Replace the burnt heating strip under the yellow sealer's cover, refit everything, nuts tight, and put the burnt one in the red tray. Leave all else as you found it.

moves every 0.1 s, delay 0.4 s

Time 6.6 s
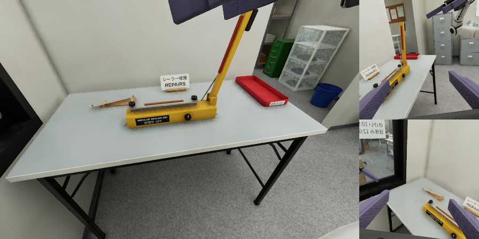C538 R508503312423536552557504582128e607530305 L426540291584520551553497415128e385585212 E477538

hold
R500498500 L500498500
R500492500e500492500 L500491500e500491500
R500484500e501483499 L500483500e500483499
R500477499e499477501 L500477500e499478500
R500475500e496476503 L500475500e498477502
R500476501e497477502 L499477500e499478502
R500480500e500480500 L500481500e500480500
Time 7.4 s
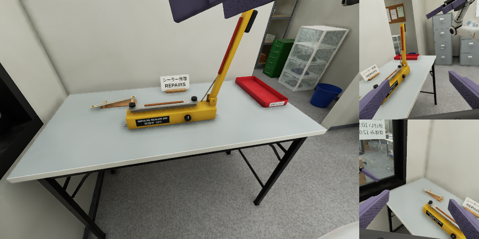C538 R508503312423536552557504582128e607530305 L426540291584520551553497415128e385585212 E477538

R500481499e501481499 L500481500e501481499
R500480500e501480500 L500480500e500480500
R500480500e500480500 L500480500e500480500
R500484500e503483498 L500484500e502483498
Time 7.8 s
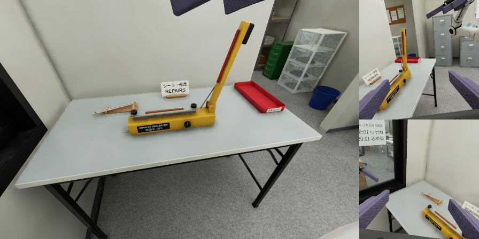C538 R508502312423536552557504582128e606530305 L426538291584520551553497415128e384585212 E477538

R500492500e505489497 L500492500e503489497
hold
hold
hold
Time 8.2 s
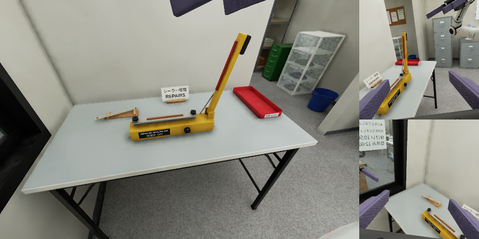C538 R508502312423536552557504582128e606530305 L426539291584520551553497415128e384585212 E477538

R500499500
hold
B500500496
B500500486
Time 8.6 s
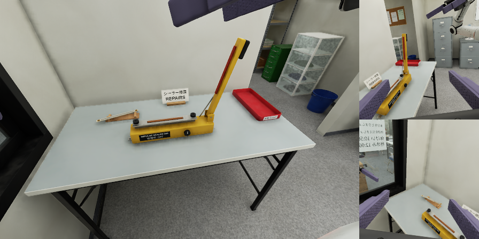C538 R508504312423536552558504582128e607531304 L426541291584520551553497415128e385586211 E477538

B500500473
L501499501 B500500461
R501500500 B500500451
R501500500 L501500500 B500500441
R501500500 L501500500 B500500434
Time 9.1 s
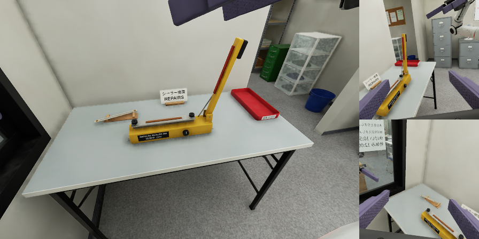C538 R508504312423536552557504582128e607531305 L426540291584520551553497415128e385585212 E477538

B500500429
B500500426
B500500425
B500500426
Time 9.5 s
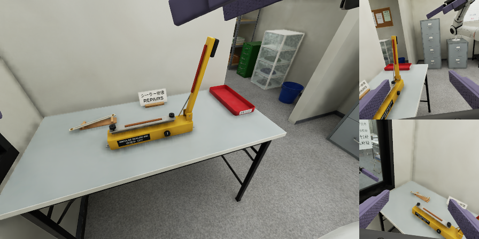C538 R508504312423536552557504582128e610531302 L426540291584520551553497415128e385585215 E477538

L500500500 B500500430
B500500436
B500500444
B500500453
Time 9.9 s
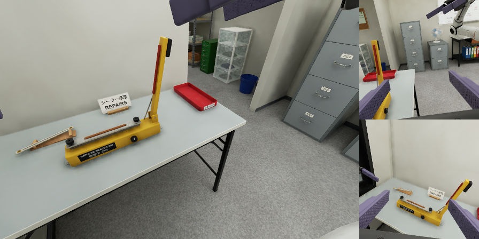C538 R508504312423536552557504582128e610531301 L426540291584520551553497415128e385585215 E477538

B500500464
B500500476
L499500499 B500500488
R499500500 B504500497
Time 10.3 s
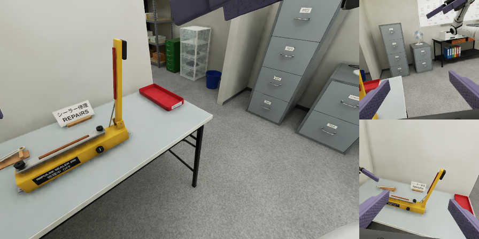C538 R508504312423536552557504582128e607531304 L426540291584520551552497415128e385585212 E477538

L499500499 B514500501
B526500501
R498501503 B538500500
B548500500
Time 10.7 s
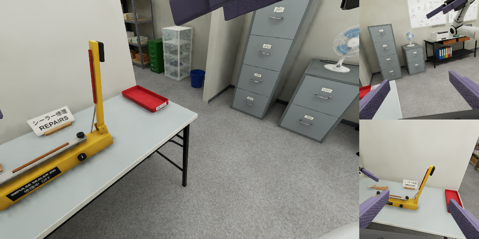C538 R508504312423536552557504582128e607531304 L426540291584520551553497415128e385585212 E477538

B555500500
B560500500
B563500500
B563500500
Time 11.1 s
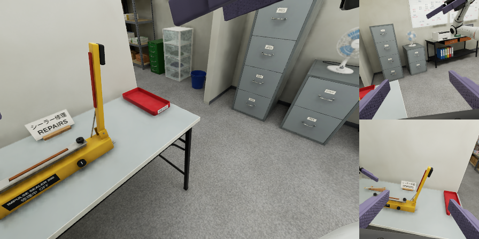C538 R508504312423536552558504582128e606531307 L426540291583520551553498415128e384586214 E477538

B561500500
B556500500
B549500500
B539500500
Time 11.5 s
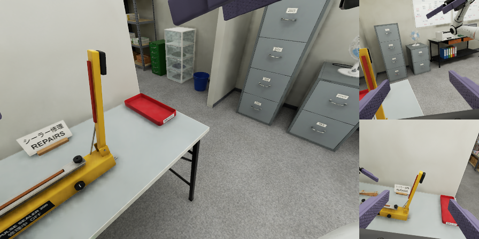C538 R508504312423536552558504582128e606531308 L426540291583520551553498415128e383585215 E477538

B529500500
B517500500
hold
hold
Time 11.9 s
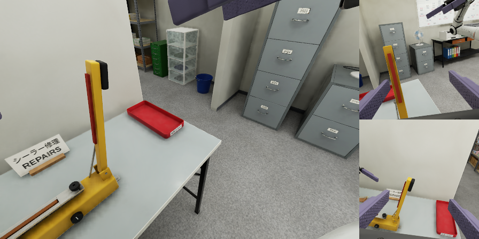C538 R507504312423536552557505582128e607530304 L426540291584520551553497415128e385585211 E477538

B500500500
E511502
E536507
E569514
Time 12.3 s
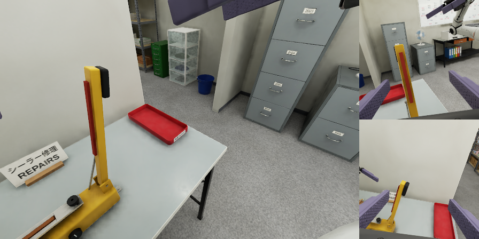C538 R507504312423536552557505582128e607530304 L426541291584520551553497415128e385585211 E477538

E601520
E623524
E631525
E624524
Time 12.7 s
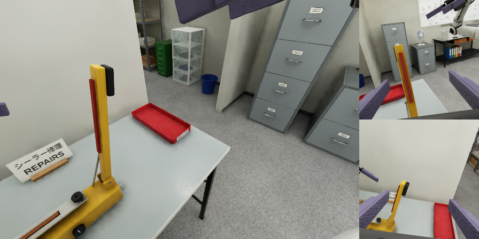C539 R512504312425536556561504579128e611530299 L429540294586520547549497413128e384585217 E480539

E602520
E569514
hold
hold
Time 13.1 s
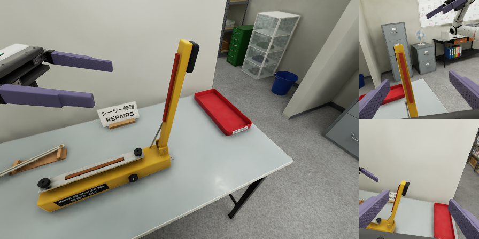C544 R550501298460536584591504541128e632528241 L468538320598520502502497400128e393583273 E507544

hold
hold
hold
hold
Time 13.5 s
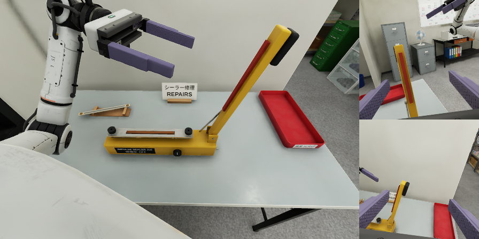C548 R571500276492536593600504506128e627527194 L503537326592520467467497406128e416582308 E528548

R498502501499500500460 L499502500500499501460
R491513507497500500460 L491510502499495505460
R482526514495501500460 L482518504498491510460
R476534519493501499500 L477522505497488512460
R474538521491501499460 L476523505497487512460
R473539521491501500460 L476524504498488513472
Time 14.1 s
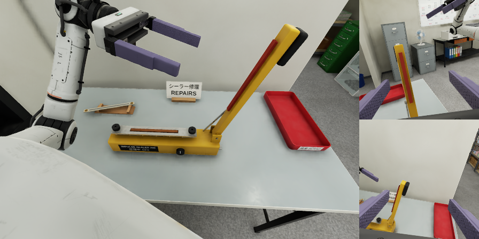C549 R572500275494536593600504505128e627526192 L505537326592520466465497406128e417581310 E529548

R472539521492501500477 L476524504498488513500
R472539520492501499500 L475523504497488513500
R473539520491501499500 L475523505497488513500
R473539521491501500500 L475524505497488513500
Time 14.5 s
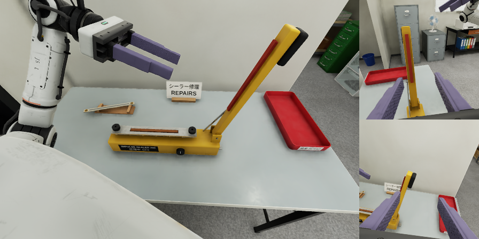C549 R562514283495546589600504503073e626524206 L496546328592534481483489402057e405581303 E529548

R473539521491501500500 L475524504497488513500
R473539520491501499500 L474523504498488513500
R473539520492500499500 L474523504498488513500
R473539520492500500500 L474523504497487513500
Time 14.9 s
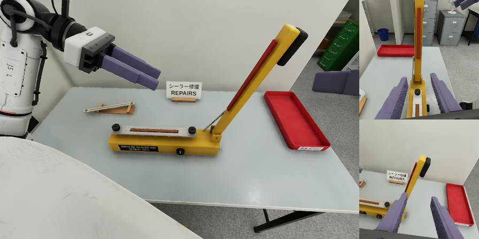C549 R550531292497557582600503501050e620521225 L485556330586551496505484401050e395579296 E529548

R473539520492501500500 L474523503497487513500e485492486
R473538521492501500500 L473523503497488513500e485490486
R472538521491501500500 L472522503497488513500e485489486
R473538520491501500500 L473522503497487513500e485487487
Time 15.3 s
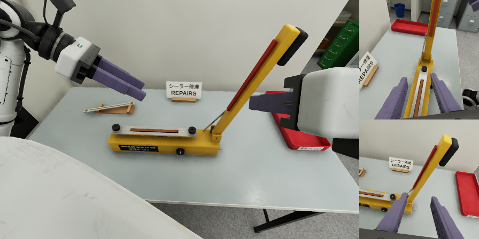C549 R538549301499568573600502499050e610524243 L473566332574567509526484405050e390578290 E529548

R473538520492501500500 L473522503497487513500e487489489
R473538520492500500500 L473522503498488513500e488487489
R473538520492500500500 L473522503498488513500e489487490
R475534519493501500500 L473521502497488512500e492491493
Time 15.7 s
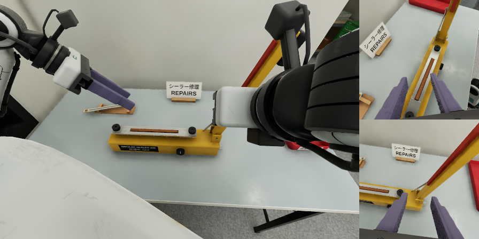C549 R526566310501577564600502497050e598529256 L461576333557580518547487413050e384574283 E529548

R479528516494501500500 L476519501497489511500
R488516509496500501500 L485511501499493507500
hold
L500500499
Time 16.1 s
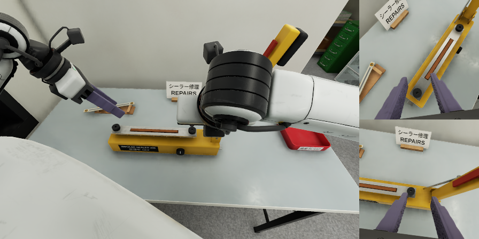C549 R515581318502584554600500495050e584536265 L451585334539589524563493422050e379569278 E529548

hold
Re500496500
Re502486500
Re502475499
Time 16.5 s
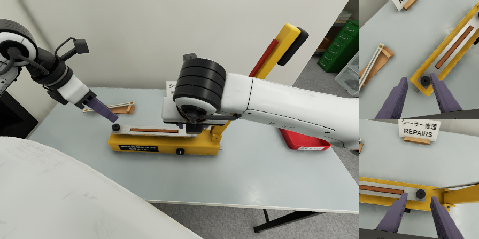C549 R508591323503588548600500494050e577539268 L443591335524594525573500432050e377568277 E529548

Re500471499
Re499470498
R500501500498502501489e496477499 L500502499499502501490
R501505502493506502500 L501505498497507504500
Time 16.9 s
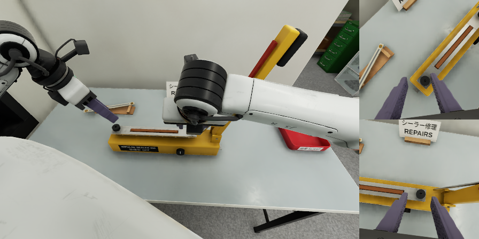C549 R508591323503588548600500494050e578537268 L443592335524594525573500432050e377568277 E529548

R502507504490510503500 L502507498496511507500
R502509505488512504500 L502508497495512508500
R501509505488513504500 L501508497495513508500
R501508504488512504500 L501508497495513507500
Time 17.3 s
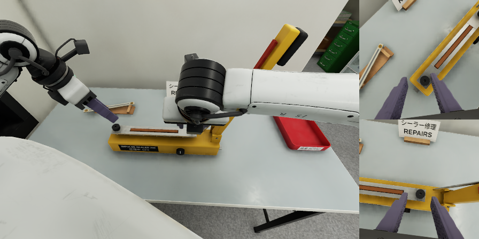C549 R508591323503588547600500493050e577525267 L443591335523594525572500431050e377567278 E529548

R502508504488512503500 L501508497495513507500
R501508504488512504500 L502507497495513508500
R500508504489512504500 L501507497495513508500
R501508504489512504500 L500507497495513507500
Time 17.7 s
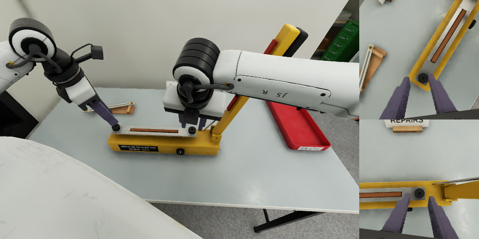C549 R509594325505595530597503476039e572527269 L443595334516598514558502419040e376558284 E529548

R500509503490511503500 L500509498496511506500
R500510502493507502500 L501511499498506503500
R501512501497504501500 L501512499
R501513501 L500512500
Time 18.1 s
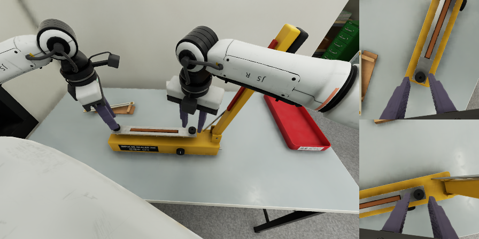C549 R509598327503599511591502458039e565531271 L444598332505600504541502409040e377545291 E529548

R500511501500504500500 L501510500500510500500
R500506501500512500500 L501505500500531500500
R500501500501519500500 L500501500501547500500
R500500500501521500500 L500500500501553500500
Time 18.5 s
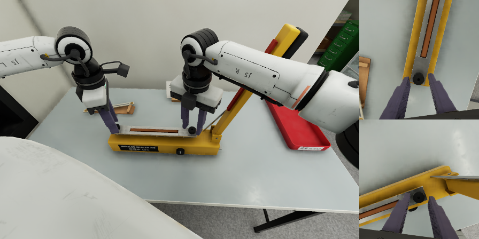C549 R509602328500600500585500448039e560535272 L444602332500600500531500405040e378537295 E529548

R500500500500521500500 L500500500500554500500
R500500500500521500500 L500499500500553500500
R500500500500521500500 L500499500500553500500
R500499500500521500500 L500500500500554500500
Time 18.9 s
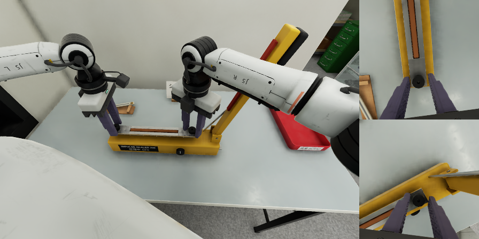C549 R510606328500600500578500437039e560536272 L444606332500600500501500400040e378537295 E529548

R500499500500522500500 L500501500500554500500
R500500500500521500500 L500500500500553500500
R500500500500517500500 L500500500500543501500
R500500500500509500500 L500500500500522501500
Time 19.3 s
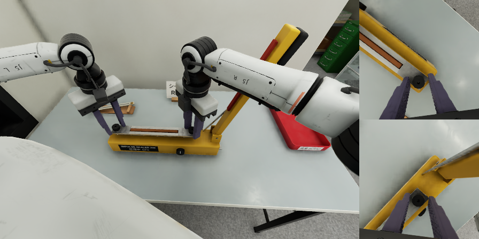C549 R510606328500600500550500413039e560536272 L444605332500600500421501438040e378537295 E529548

L500500500500506500500
hold
R499500500500499500461 L500500500500499500460
hold
